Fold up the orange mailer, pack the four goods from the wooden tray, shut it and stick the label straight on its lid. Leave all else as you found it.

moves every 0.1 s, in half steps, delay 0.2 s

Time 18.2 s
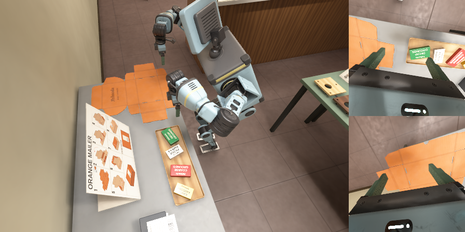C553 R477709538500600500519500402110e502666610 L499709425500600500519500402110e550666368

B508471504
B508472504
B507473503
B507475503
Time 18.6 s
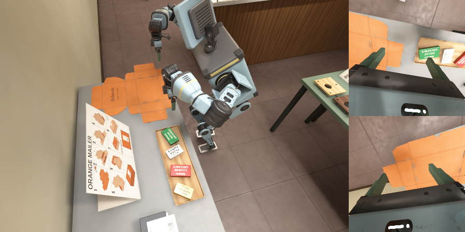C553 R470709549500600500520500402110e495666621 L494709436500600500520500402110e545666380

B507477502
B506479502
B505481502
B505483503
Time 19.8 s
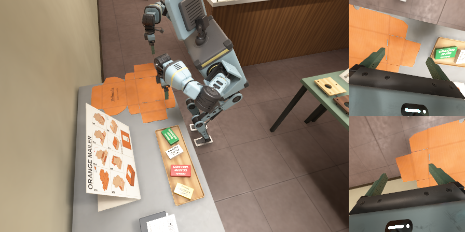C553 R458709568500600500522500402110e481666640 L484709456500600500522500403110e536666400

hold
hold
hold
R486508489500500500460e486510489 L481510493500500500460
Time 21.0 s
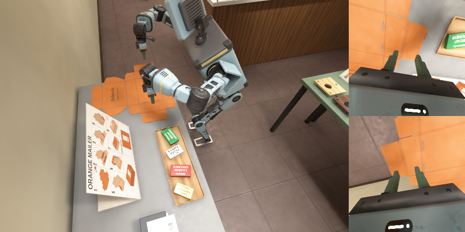C553 R442719553501600500522500402034e469671624 L462721448501600500523500403038e525672405

R432542438 L413552469e447530536
R431542437 L425558472e449534535
R434544439 L440566477e462538528
R445550449 L466562488e477532515
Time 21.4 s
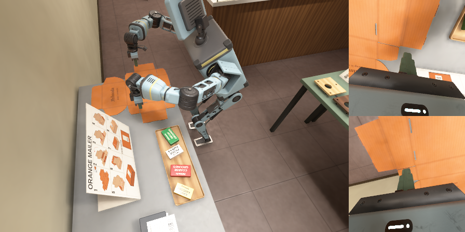C553 R427728540501600500522500402000e463676608 L443732441501600500523500403000e514677412

R458562462 L488554497e492526503
R477556480 L497528501e501510498
R492546494
R500528500
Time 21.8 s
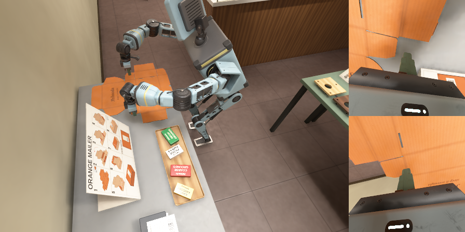C553 R415739528501600500522500402000e460683591 L435745438501600500523499403000e508684416

hold
R500500500
hold
R500502500 L500502500
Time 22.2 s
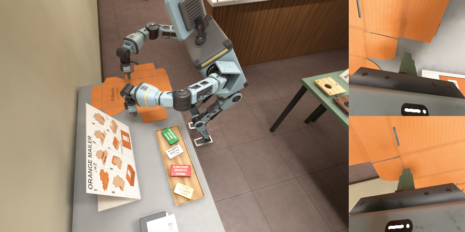C553 R415745528500600500522500402000e459687590 L435746438500600500523499403000e508684416

R504514502502500501500 L498512508502502501500
R507524504 L498524517
R505524503 L497526516
R503518504 L497522510
R502516501 L501518503
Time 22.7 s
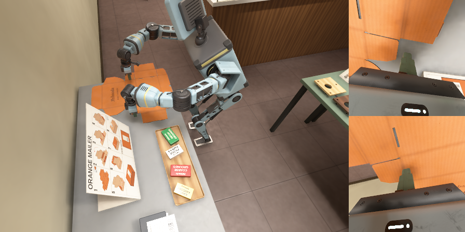C553 R415747528500600500522500402000e459688591 L435748439500600500522500402000e508686416

R500514500e499502497 L500514500
R501512498e500498496 L500510500
hold
hold
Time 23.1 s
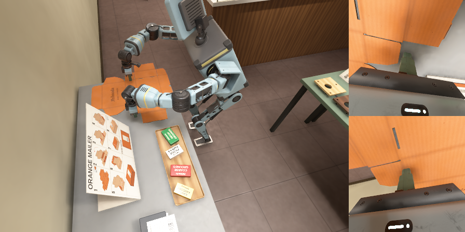C553 R415751528500600500522500402000e459689591 L434752441499600500522500402000e507687416

hold
R501498503
R501486512
R495484529
R489492546
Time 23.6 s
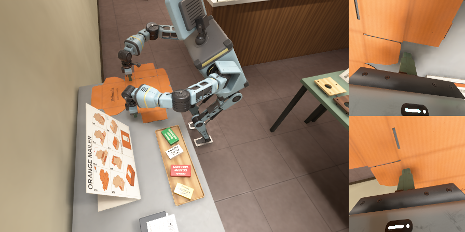C553 R415751528499600500522500402000e459688591 L434752441499600500522500402000e507687416

R484498555
R485500557
R486500556
R487500554e504496538
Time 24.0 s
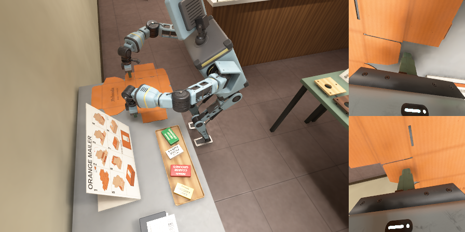C553 R414748536500600500522500402000e459687599 L434752441499600500522500402000e507687416

R484500555e507494537
R486502551e506498534
R491508536
R496516518
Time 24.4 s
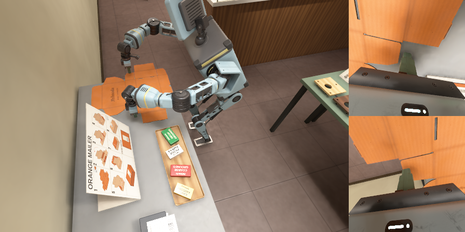C553 R411748549500600500522500402000e460687608 L434752441499600500522500402000e507687416

R496520507
R497520501
R501514494 L498508508
R502504487 L497508516
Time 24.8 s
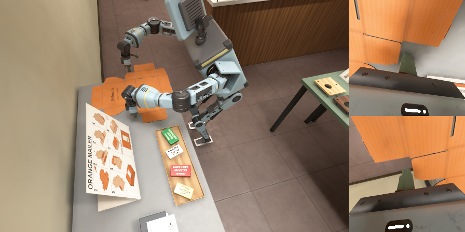C553 R410751554500600500522500402000e461688611 L434752441499600500522500402000e507687416

R503500484 L496506527
R502500487 L494502530
R501502494 L496496522
L497488516
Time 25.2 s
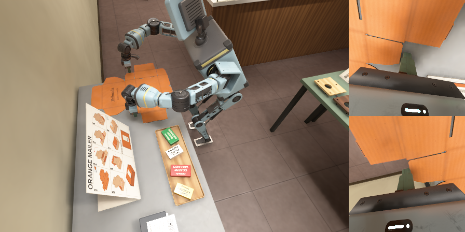C553 R411752552500600500522501402000e461689610 L434752443499600500522500403000e506687417

R503500490498498499500 L497478514
R503498488 L497470516
L496462522e497476510
L493458528506500501500
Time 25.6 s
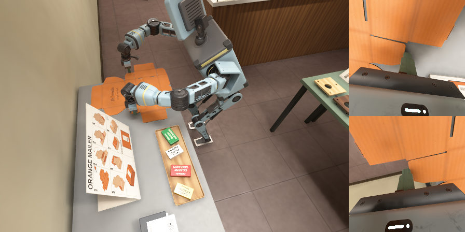C553 R410753553500600502522502402000e461689610 L434750445500600499522499403000e506686418

L491458538508500502500
L490464544510502503500
L487470554513502502500
L485482562513502502500
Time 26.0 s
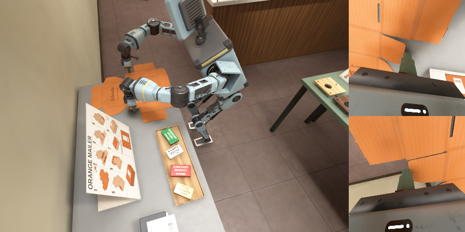C553 R410753553500600502522502402000e461689609 L433741448500600500523500403000e505682420

L485494564512500503500
L486494560512500503500
L488504561512500503500e485502522
L486516560512500503500
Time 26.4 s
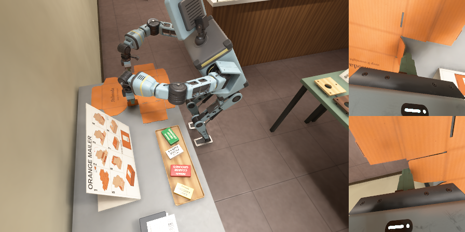C553 R410753551500600501522501403000e460689609 L430736459498600508522508403000e502681424

L487528554510500503500
L490538544508500502500
L494542530
L497542521
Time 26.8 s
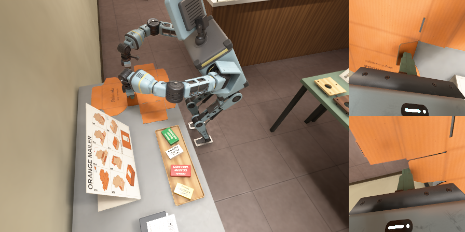C553 R411752551500600501522501403000e460689609 L428739472496599516522516404000e499683429

L497536512
L498530504
L499526502
L500522500
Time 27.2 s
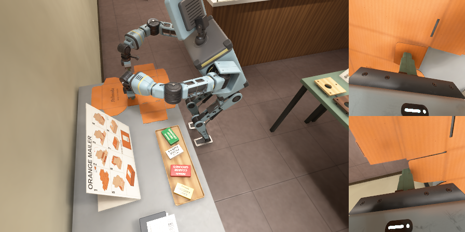C553 R411752551500600501522500403000e460689609 L427746477496598517522518404000e497688431

L500518500
hold
hold
hold
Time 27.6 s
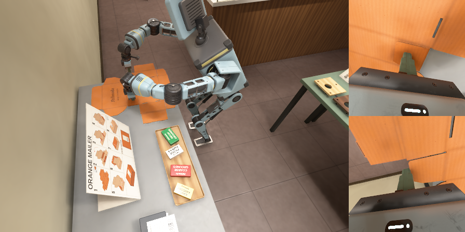C553 R411752551500600500522501403000e460689609 L426749477495598518522518404000e497690431

hold
R496502498
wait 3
R499502493
R499500488
R499494488
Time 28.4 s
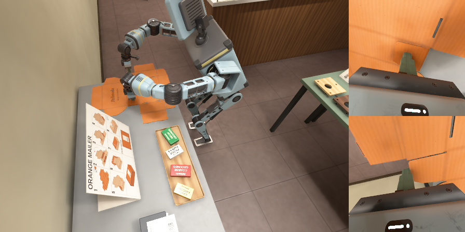C553 R411752551500600501522501403000e460689609 L426749477495598517522518404000e497690431

R499488488
R499480488
R500474487
R502468483
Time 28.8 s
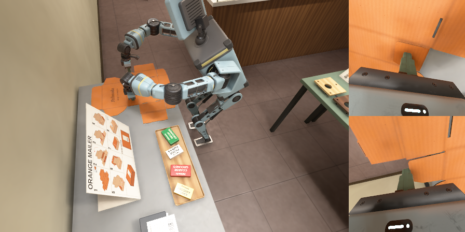C553 R411751551500600502522502402000e460689608 L426749477495598517522518404000e497690431

R502462477
R504458469494500499500e502478487
R506460461492498498500e503478486
R508468453490498497500e501484480
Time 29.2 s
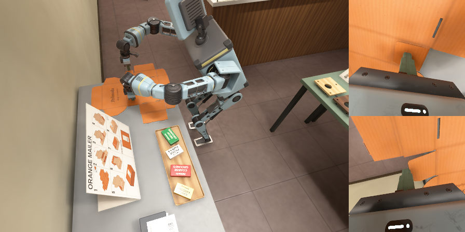C553 R411744549500600501522501402000e461686607 L426749477495598517522518404000e497690431

R509474444490500497500 Le499502502
R513488437488500497500
R513492437488500497500
R512506439488500497500
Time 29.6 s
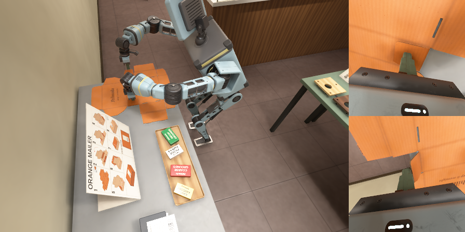C553 R413736539501600495522495403000e461682603 L426749477495598518522518404000e497689431

R513516437488500497500
R512528444490500497500
R509538453492500498500
R506546465
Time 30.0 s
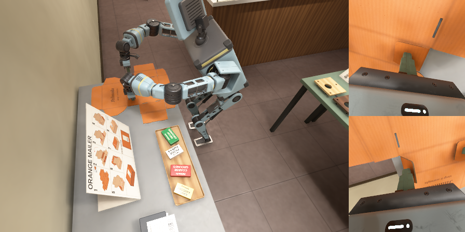C553 R417737526503599486522486404000e460684596 L426749477495598518522518404000e497689431

R502546477
R502540487
R501534494e500508496
R499528497
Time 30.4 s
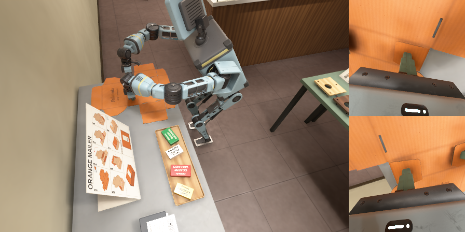C553 R418746519504599484522483404000e459689592 L426749477495598518522518404000e497689431

R498524499
R497522501
hold
hold
